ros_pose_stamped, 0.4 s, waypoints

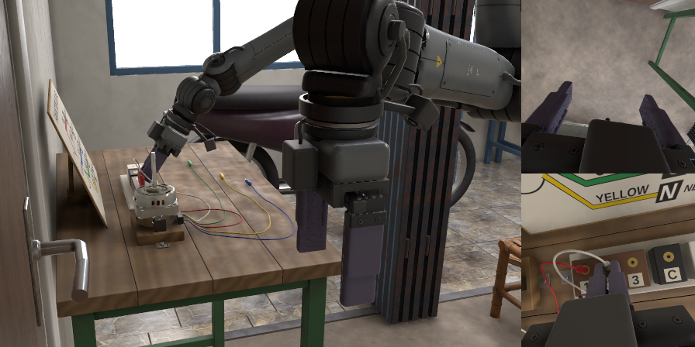R 366 -417 59, 57 1 -82, 3 -100 0, 8. L 285 419 240, 0 0 -100, 0 -100 0, 94. Base. Camera 491 868 489, -28 -91 -32, -96 29 1
right_pose: {position: {x: 0.3663, y: -0.4166, z: 0.0589}, orientation: {x: -0.955, y: -0.013, z: -0.297, w: 0.003}}
right_gripper: {position: 0.0080}
left_pose: {position: {x: 0.2851, y: 0.4190, z: 0.2400}, orientation: {x: -1.000, y: 0.000, z: 0.000, w: 0.000}}
left_gripper: {position: 0.0940}
base: {forward: 0.0000, left: 0.0000, turn_left: 0.000}

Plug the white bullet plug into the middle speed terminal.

right_pose: {position: {x: 0.3653, y: -0.4163, z: 0.0559}, orientation: {x: -0.955, y: -0.014, z: -0.297, w: 0.003}}
right_gripper: {position: 0.0230}
left_pose: {position: {x: 0.2848, y: 0.4187, z: 0.2395}, orientation: {x: -1.000, y: 0.000, z: 0.000, w: 0.000}}
base: {forward: 0.0003, left: -0.0002, turn_left: 0.000}
